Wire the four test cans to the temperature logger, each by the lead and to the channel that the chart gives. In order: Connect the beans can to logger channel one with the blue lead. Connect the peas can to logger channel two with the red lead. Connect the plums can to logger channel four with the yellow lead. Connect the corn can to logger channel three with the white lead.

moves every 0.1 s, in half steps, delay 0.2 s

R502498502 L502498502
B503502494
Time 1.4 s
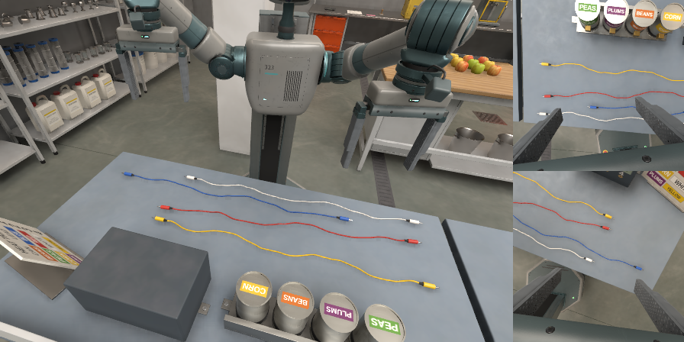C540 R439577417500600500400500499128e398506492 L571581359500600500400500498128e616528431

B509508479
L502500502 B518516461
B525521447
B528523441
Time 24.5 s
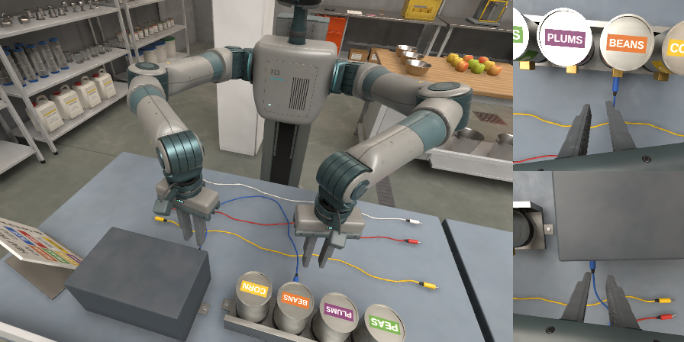C540 R469635348500600500410500544026e429567424 L546634334500600499400500493026e613556388

R463488547500536498500 L591488537500456500500
R464492549502538498500 L591492537500456500500
R461496547502538500500 L591498537502454500500
R461498547502536500500 L589500537502454500500e576494530
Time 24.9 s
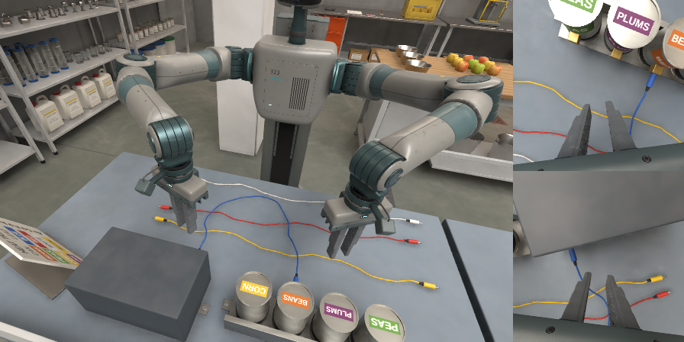C540 R462633355500600499422501563026e419565430 L562633340500600499406499467026e629553392

R461500547500536500500 L589504537502454500500e573494533
R462502549500536500500 L589506537502456500500
R462504549500536500500 L589506537500456500500
R463506547500536500500 L591506537500456500500
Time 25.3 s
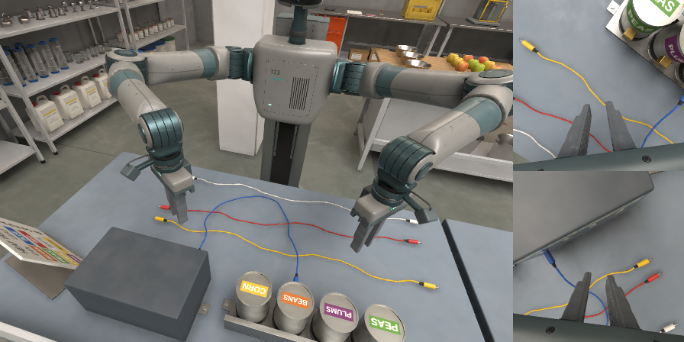C540 R456633363500600499438500578026e411564436 L577633346499600500418499442026e644552399

R463508547500536500500e463498537 L591506535500456498500
R463510547502538500500 L591508537502456498500
R461510547502538500500 L589508537502454500500
R463510547500538498500 L589508537500454500500
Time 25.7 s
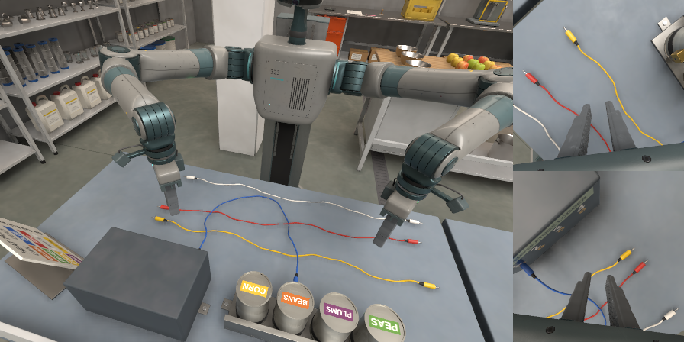C540 R449635371500600499457500590026e403564443 L593635352500600499437499423026e658553407

R463508547500536500500 L589508537500454500500e564512551
R463510547500536500500 L589510537502456500500
R461510547500536500500 L589508535502456500500
R461512547500536500500 L589512535502456498500
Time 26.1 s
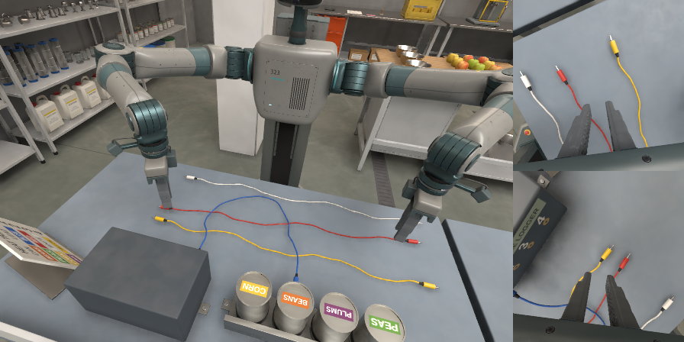C540 R443637379500600500478500598026e397565451 L609637359499600500460499408026e670556417

R463514545500536500500 L587512536500456498500
R467514543502534500500 L583514536500458498500
R471512536502530500500 L574512531500462500500
R480508528500522500500 L554508524500472500500e533532536
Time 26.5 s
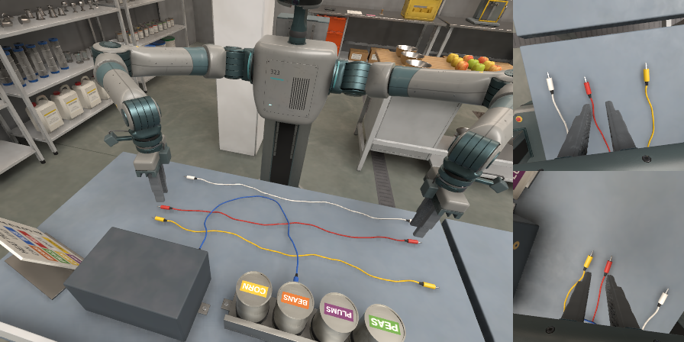C540 R436639386500600499500501600026e391566459 L624639365500600500486500401026e681561428

R487504517
L511500507
hold
R500498500
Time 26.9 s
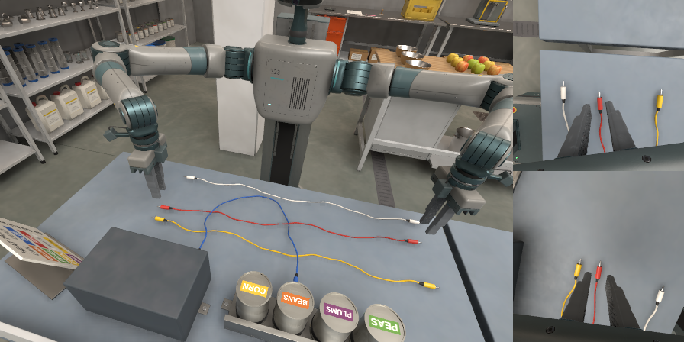C540 R434641390500600500509501600026e388567462 L631641368500600500498500400026e686565433

hold
hold
R506514502 L490514501500506500500
R512534501500502500500 L480534499500512500500
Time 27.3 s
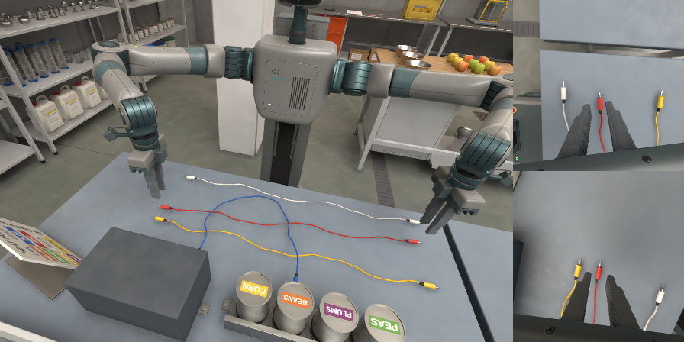C540 R434641389500600500509500600026e389567462 L631641368500600500498500400026e686565433

R516556503e509520481 L476554500500514500500
R514566501502504498500 L478564500500514498500
R508562503 L486562501
R504556502 L490556503
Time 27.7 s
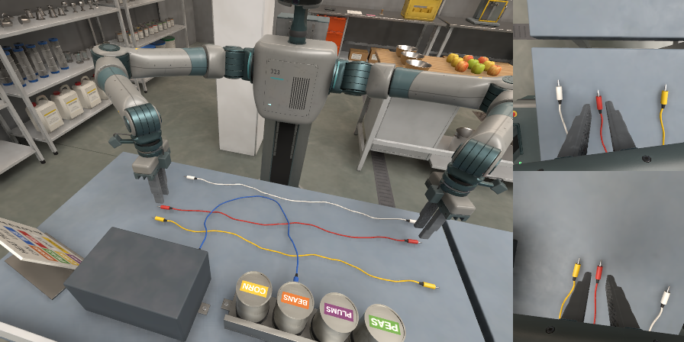C540 R436649389500600500510500599026e389570460 L628648367500600500491500400026e684566430

R502542502 L496542502
R500530502 L498530502
R500516502 L500516502
L500506502
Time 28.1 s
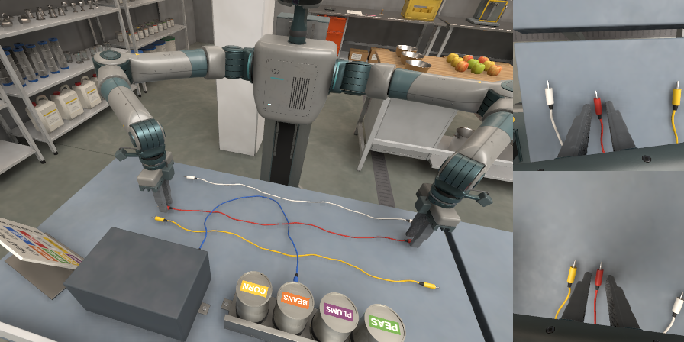C540 R437657389500600501511499599026e390574459 L627657367501600500489500401026e683569428

hold
R500500502498500500474 L500498502500502500474
hold
hold
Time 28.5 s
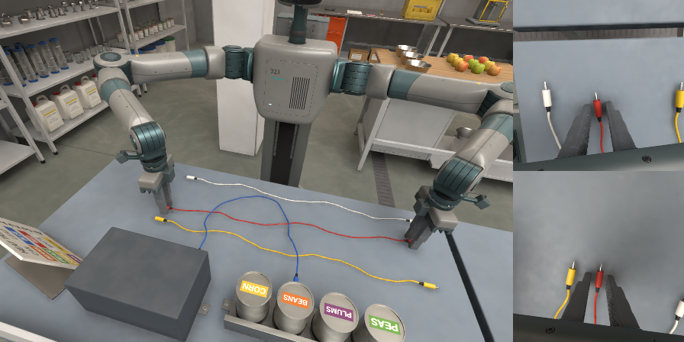C540 R437658389500600500511500599011e390575459 L627658367501600500489500401011e683569428

hold
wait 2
R498480504500494500500 L498474502500508500500
R500462502500486500500 L498452502500516500500
R502446500500476500500 L494432498500530502500
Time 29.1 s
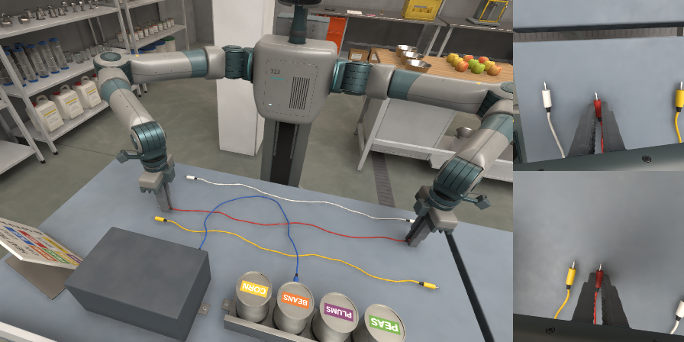C540 R437658389500600500510500599010e389574459 L627658367501600500487500401010e683569428

R504442498500468500500 L490428495500538500500e492474495
R507444491500462500500e511472487 L477432486500544500500e481466483
R511448485500460500500 L466438476500546500500
R516452479500458500500 L456452469500548500500
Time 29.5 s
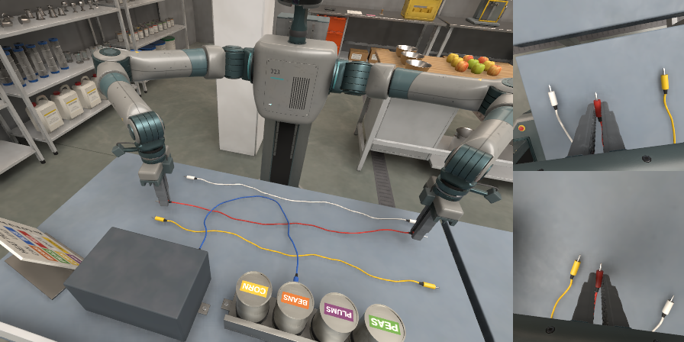C540 R437648389500600500493500600010e390570459 L625646366500600500467500405010e682565428

R522456474500458500500 L449464464500548500500
R526464470500458500500 L443474460500548500500
R530470466500460500500 L441480458500546500500
R531476464500460500500 L441486458500546500500
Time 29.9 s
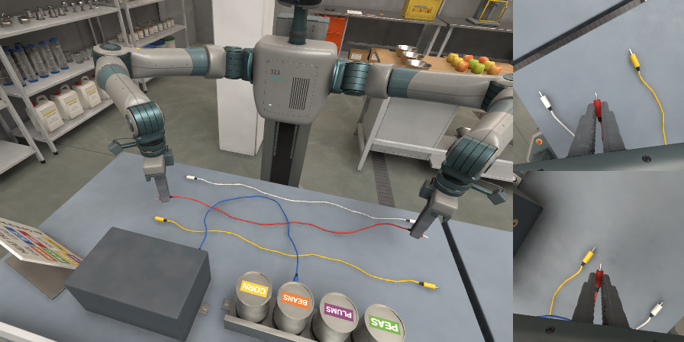C540 R441640383500600500466500594010e393567455 L616639359500600500439501421010e675561421

R533482461498460500500 L441488458498546500500
R533484461498458500500 L441488458498546500500
R535486459498458500500e539496455 L439488460498546500500
R535486459498460500500e541494455 L439486458498546502500
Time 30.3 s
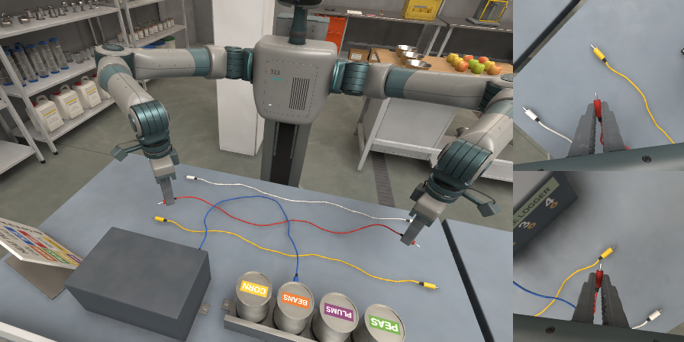C540 R446638377500600500446500584010e398566448 L607637352501600500421501438010e666559412

R533488459498460500500e543494455 L439488458500548502500
R533488459498460500500 L441490458500548500500e435494457
R533488459498458500500 L439488458500548500500e431492457
R533488459500460500500 L441488458498546500500
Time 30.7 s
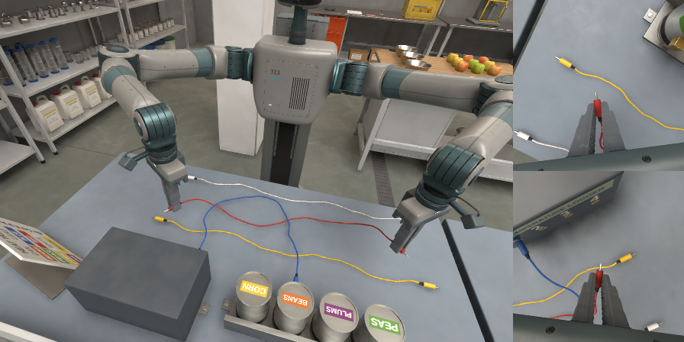C540 R452636370500600500427500569010e405564441 L596636344500600501407500463010e656558404

R533492459500460500500 L441488458498546500500
R531498456500460500500 L443492456498546500500
R525506454498458500500 L444498454500546500500
R515516455498458500500 L452512451500546500500
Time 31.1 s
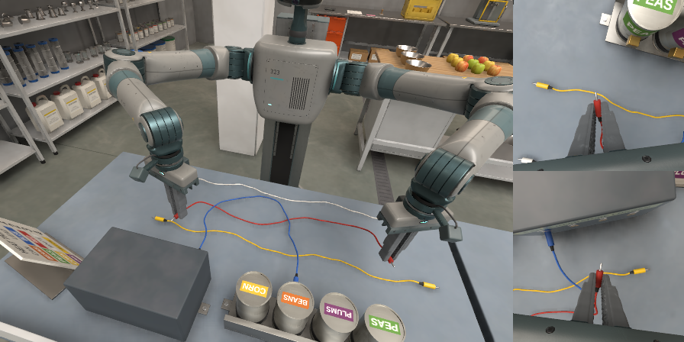C540 R458634362501600500413500549010e413565435 L586634336500600500400500490010e645557398

R505526460498460500500 L462528453500546500500
R497536466498470500500 L476538454498536500500
R490536471498482502500 L489542461498526500500
R493526482 L498532476
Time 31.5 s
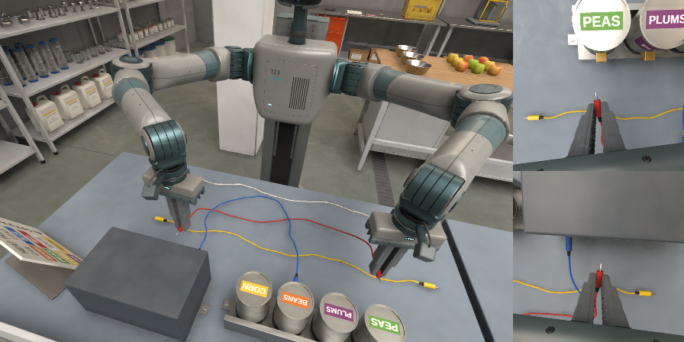C540 R460639355501600500404501527010e418568430 L579638328500600501401500517010e634561392

R495512492498496500500 L499516490498506500500
hold
L500496502
R498498504500500500500
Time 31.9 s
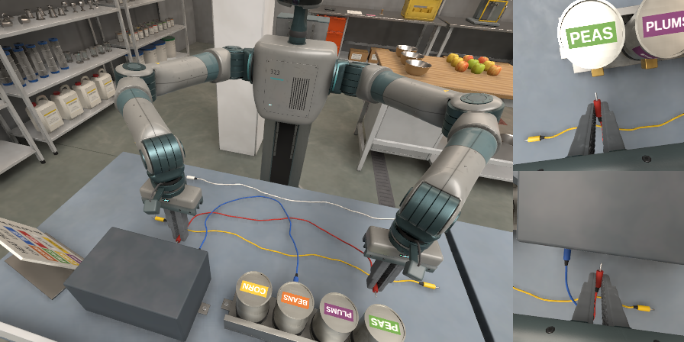C540 R459642352500600499403501523010e419571429 L579642324500600500403500523010e632564391

hold
hold
R503506492502500500500 L490506495
R507512483502500502500 L483512487
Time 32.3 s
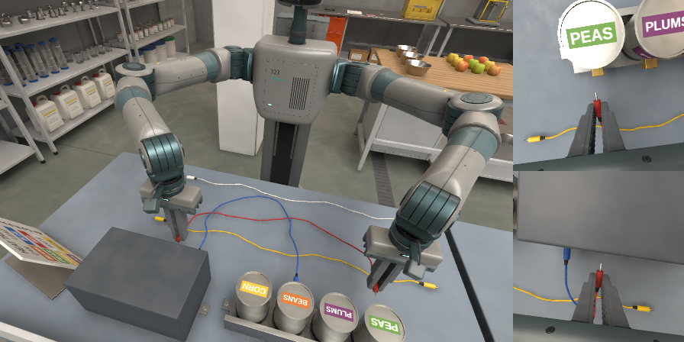C540 R459642352500600499403500523010e419571429 L579642324500600500403500523010e632564391

R506514477 L481514481
R502510478 L484510479
R497502482 L491502483
R495498484 L493498484
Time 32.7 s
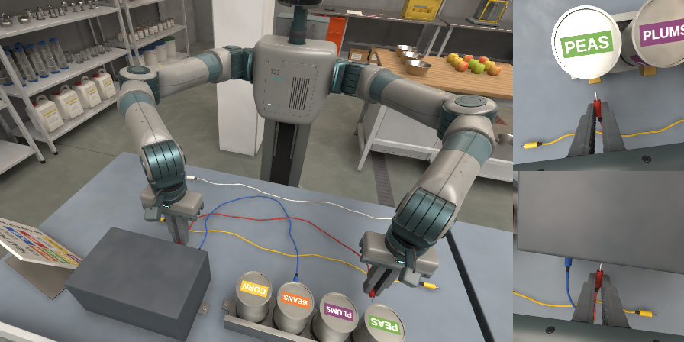C540 R460645348500600501403499523010e424572426 L576645321500600500403500523010e627566389

R495496482 L495496482
R495498480 L495496480
R494498478 L494498478
R494498478 L492498479
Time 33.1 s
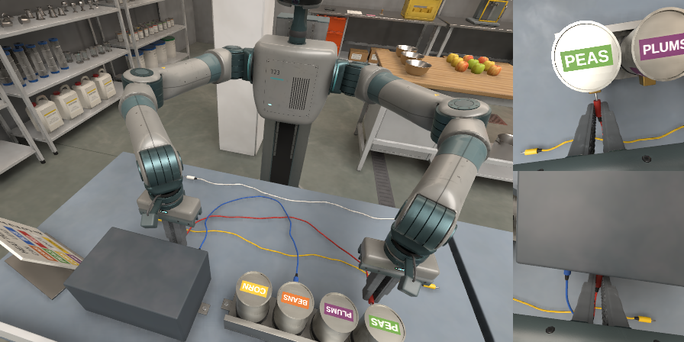C540 R459645345500600501403500523010e427573424 L575645318500600500403500523010e623567388

R492498475 L492498475
R492500473 L492498473
R494500476 L492500473
hold
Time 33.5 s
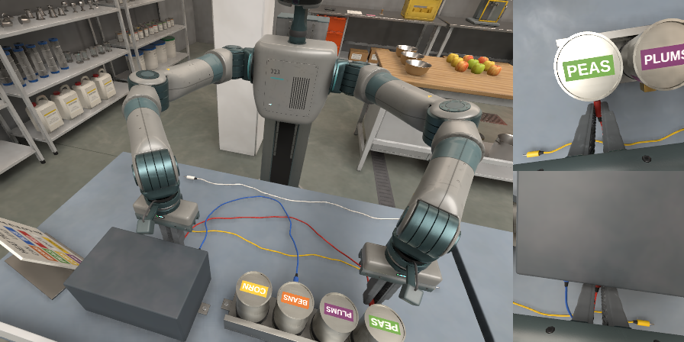C540 R459644343500600502403499523010e431574422 L575644315500600502403500523010e618569386

hold
L495500484
R497500488e498492500 L495500488
R498500494 L498500496
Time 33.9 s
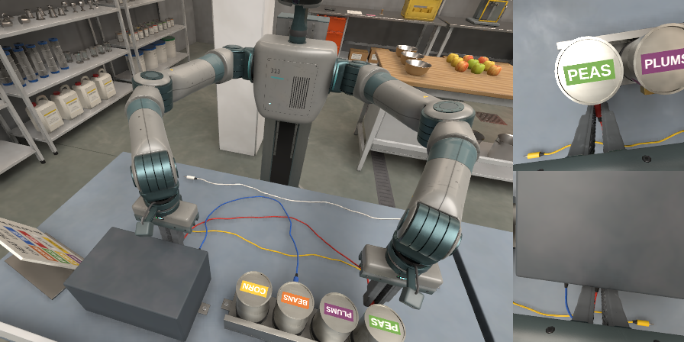C540 R459644343500600503403499523010e433575421 L575644315501600502403500523010e616569386

R500500500 L498500502
R500500506 L500500506
R500500506 L500498506e512492503
R500498506 L500498506e504494502
